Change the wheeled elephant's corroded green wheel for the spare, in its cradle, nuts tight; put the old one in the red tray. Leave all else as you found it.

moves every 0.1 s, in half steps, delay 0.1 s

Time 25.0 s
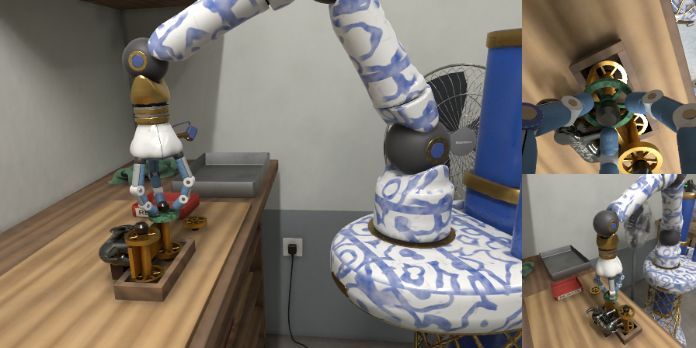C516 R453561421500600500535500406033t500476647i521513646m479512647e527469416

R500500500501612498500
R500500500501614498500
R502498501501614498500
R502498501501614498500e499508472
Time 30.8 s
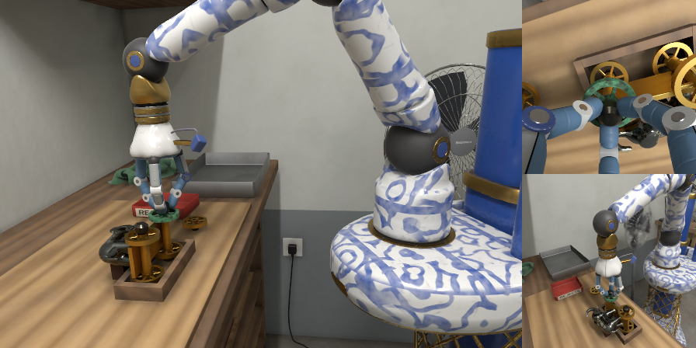C516 R453561421500600500425500433015t500485646i514508646m487508646e527470408

R501500498500388500500e499496517
R501498498500388500500
R501498498499388502500t500512494i485490490m517493490
R501500498497388500500
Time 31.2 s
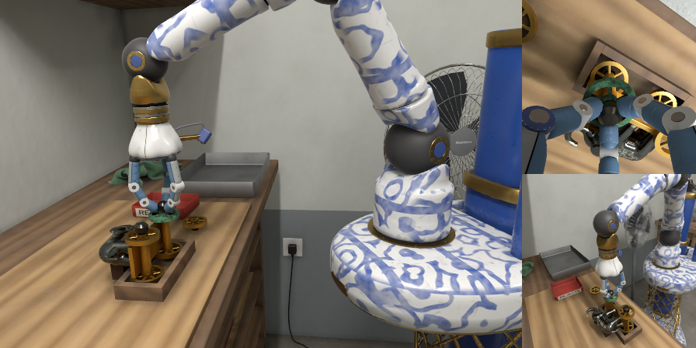C516 R453561421500600501497501400015t500485646i514508646m486508646e527469413

R501500498498388499500
R503498500500390500500
R503498500499390502500e502498514
R503498500497392500500t500510496i489493494m513495494
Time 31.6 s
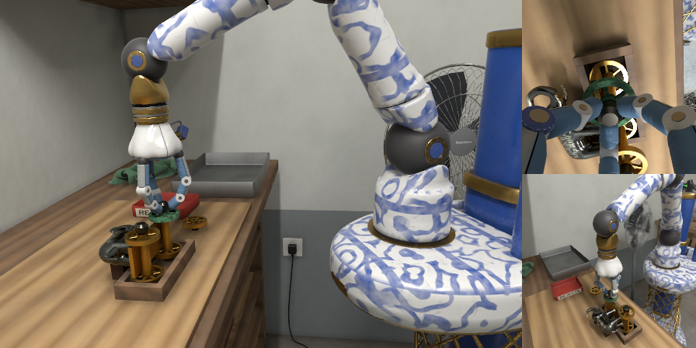C516 R452561421500600501571501429015t500485646i514508646m487508646e527468418

R503498500497420500500t500503499i496497498m505498498
R502500501500452500500t500499500i501500500m499500500
R502500501500478500500i501501500m499501500
Rt500499500i502501500m499501500
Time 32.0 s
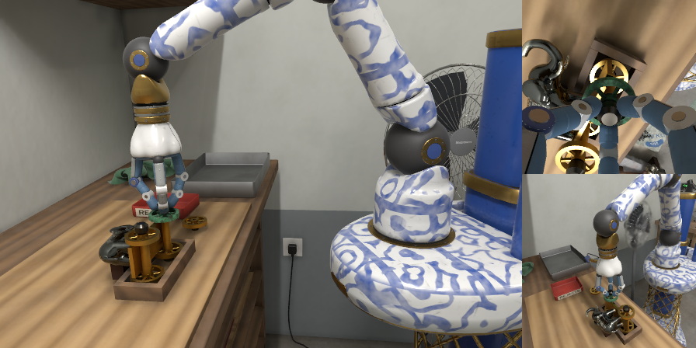C516 R452561421500600500598500481017t500483647i515508646m485508647e527468420

Rt500498500i502501500m499502500
R502500501500508500500t500494499i505503500m495504499
R500500500500546500500t500492499m495504499
R500500500501590498500t500495500m495503500
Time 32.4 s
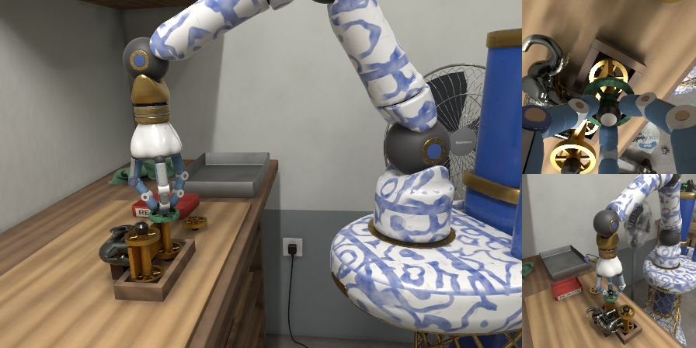C516 R453561421500600500599500483023t500481647i517510646m483509647e527468420

R501500498501610498500
R500498500501612498500e499502474
R500498500501614498500
R498500499501614498500
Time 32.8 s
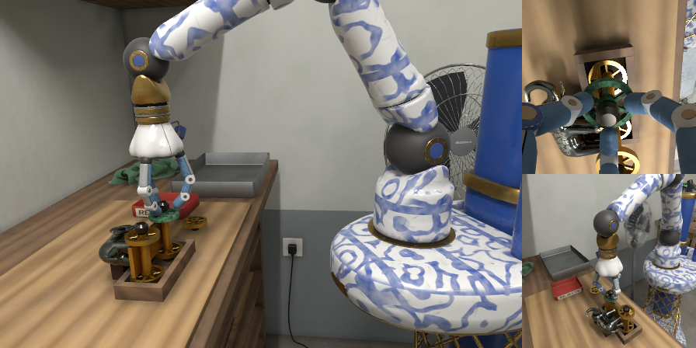C516 R453561421500600500562500422032t500475647i521512646m479512646e527468417

R500500500501614498500
R500500500501614498500
R500500500501614498500
R500500500501614498500e499508472
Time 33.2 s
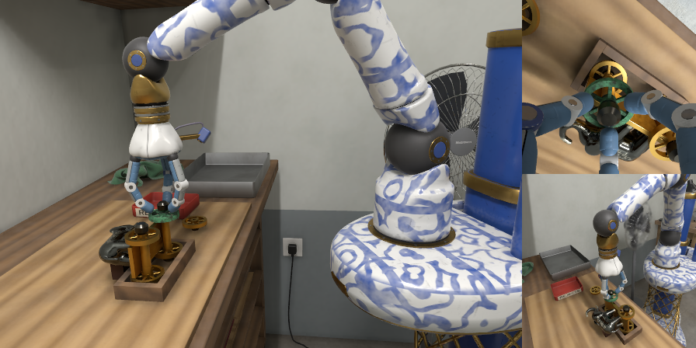C516 R453561421500600500484500401033t500475647i521512646m479512646e527469412

R502498501501614498500
R500498500501612498500
R500500500501614498500
R500500500501614498500
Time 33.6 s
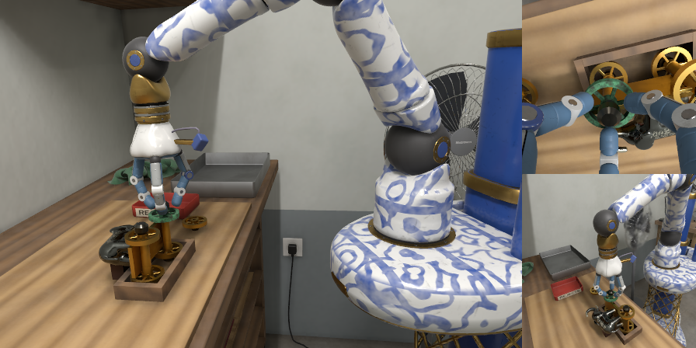C516 R453561421500600500416500445033t500475647i521512646m479512646e527471407

R500500500501614498500e499512469
R499498502502614501500
R500500500502612501500
R502500501500614500500e497516468
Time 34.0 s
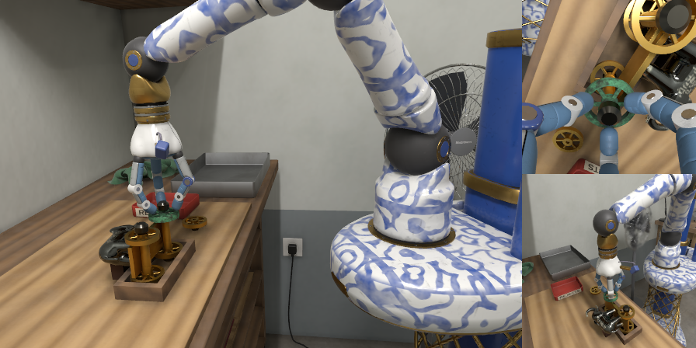C516 R453561421500600500403500525033t500475647i521512646m479512646e527473401

R502500501501614498500
R500500500501614498500
R500500500500614500500
R500500500500614500500e493526462
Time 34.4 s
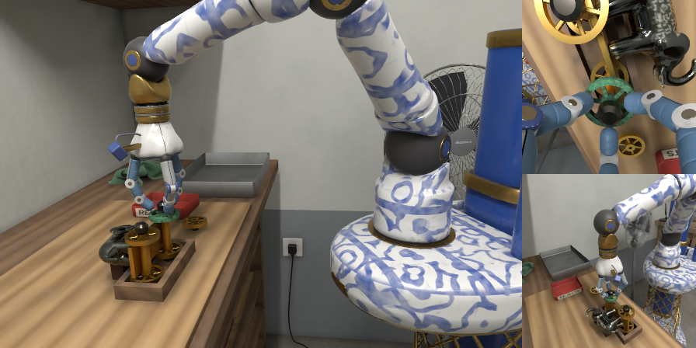C516 R453561421500600500454500589033t500475647i521512646m479512646e526476394

R500500500500612500500
R500500500500612500500
R500500500500614500500
R499500502501612498500e489536464
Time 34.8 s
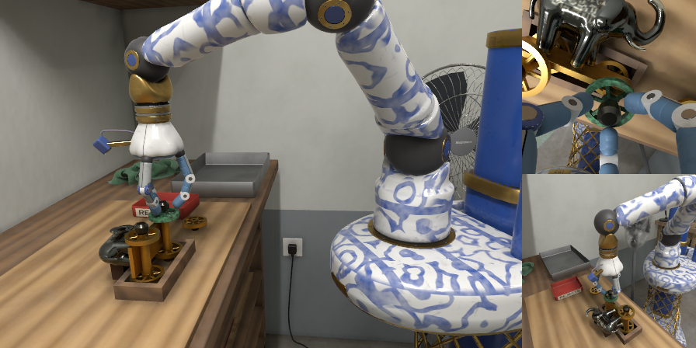C516 R453561421499600500534501594033t500475647i521512646m479512646e525482387

R500500500501614498500
R500500500500614500500t500503500i499499500m502499500
R502500501500614500500t500505500i497498500m504498500e489536472
R500500500498612499500t500505500
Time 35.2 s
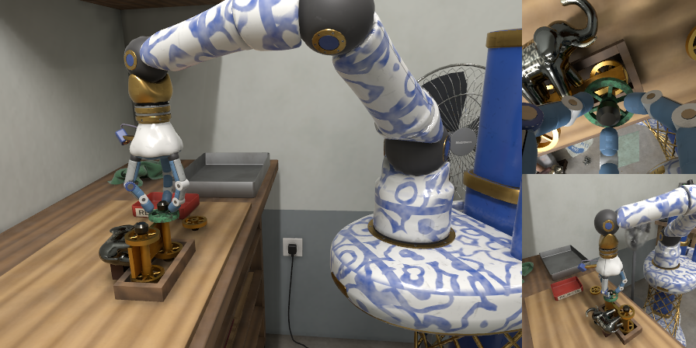C516 R453561421499600500593500538032t500476647i521512646m479512646e523489380

R500500500498614499500t500505500i497498500m504498500
R500500503501606498500t500505500i496498500m504498500e487536480
R500500500501566498500t500505500m504498500
R498500499500524500500t500506500i496498500m502499500
